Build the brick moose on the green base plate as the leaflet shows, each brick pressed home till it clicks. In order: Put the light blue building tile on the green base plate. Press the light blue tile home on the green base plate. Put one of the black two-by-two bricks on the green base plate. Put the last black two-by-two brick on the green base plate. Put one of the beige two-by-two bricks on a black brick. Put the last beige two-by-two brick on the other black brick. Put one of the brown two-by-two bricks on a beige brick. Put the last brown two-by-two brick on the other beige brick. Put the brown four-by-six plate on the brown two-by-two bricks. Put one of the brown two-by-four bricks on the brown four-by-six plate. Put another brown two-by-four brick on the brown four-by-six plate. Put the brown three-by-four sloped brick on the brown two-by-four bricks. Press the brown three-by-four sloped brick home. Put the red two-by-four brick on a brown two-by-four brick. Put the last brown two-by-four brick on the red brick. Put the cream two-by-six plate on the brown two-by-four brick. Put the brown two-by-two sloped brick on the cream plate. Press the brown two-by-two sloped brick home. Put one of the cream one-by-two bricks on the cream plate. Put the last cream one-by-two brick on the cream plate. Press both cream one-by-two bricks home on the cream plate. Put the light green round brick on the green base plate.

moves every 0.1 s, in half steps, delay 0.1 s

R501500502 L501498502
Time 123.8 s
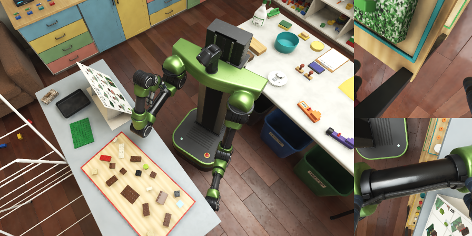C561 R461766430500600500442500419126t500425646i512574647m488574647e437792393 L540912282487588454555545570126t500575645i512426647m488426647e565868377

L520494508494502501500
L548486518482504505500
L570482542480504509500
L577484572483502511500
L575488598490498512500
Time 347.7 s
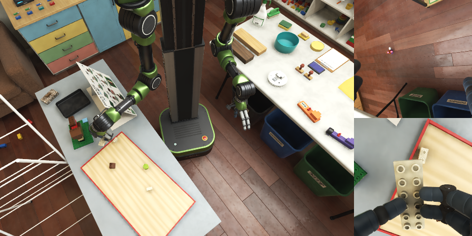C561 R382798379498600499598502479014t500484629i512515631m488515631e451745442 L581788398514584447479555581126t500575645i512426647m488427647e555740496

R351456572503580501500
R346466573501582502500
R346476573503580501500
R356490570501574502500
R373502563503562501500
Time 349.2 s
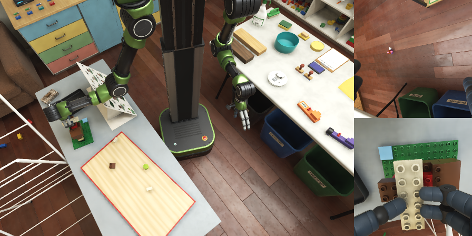C561 R327794404499600502541502409014t500484629i512515631m488515631e412733425 L580788398514584447479555581126t500575645i512426647m488427647e555740496

hold
R503498501
hold
hold
R503498501
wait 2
R503500501500498500500
R505502502500496500500
R505506502
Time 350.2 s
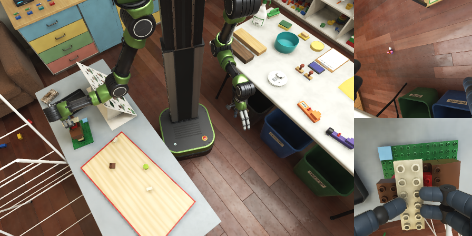C561 R327794404499600502541502409014t500484629i512515631m488515631e413733425 L580788398514584447479555581126t500575645i512426647m488427647e555740496

R504508503500496500500
R501510502
R501512502
R501512502
R503512501
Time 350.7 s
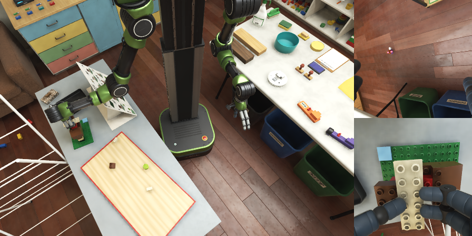C561 R328796404499600502544502410014t500484629i512515631m488515631e413733425 L580788398514584447479555581126t500575645i512426647m488427647e555740496

R504516503t500517489i500487493m500488493
R504520503t500519487i500486492m500486492
Rt500521485i500484491m500485491
hold
hold
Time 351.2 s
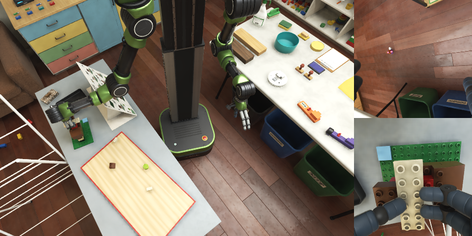C561 R328797404498600502543502410014t500484629i512515630m488515630e413733425 L581788398514584447479555581126t500575645i512426647m488427647e555740496

R503506501t500511493i500491496m500492496
R503500501t500500501i500499500m500499500
R501498502t500498500i500501500m500501500
Rt500497500i500503500m500503500
hold
hold
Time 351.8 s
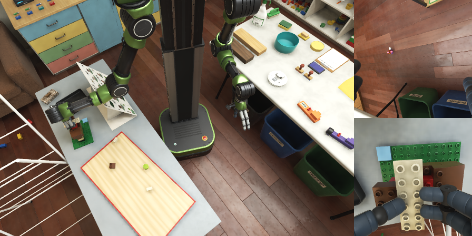C561 R328797404499600502543502410016t500482629i512516630m488516630e413733425 L580788398514584447479555581126t500575645i512426647m488427647e555740496

hold
Ri500501500m500501500
R503496501m500501500
R503492501
R501482502
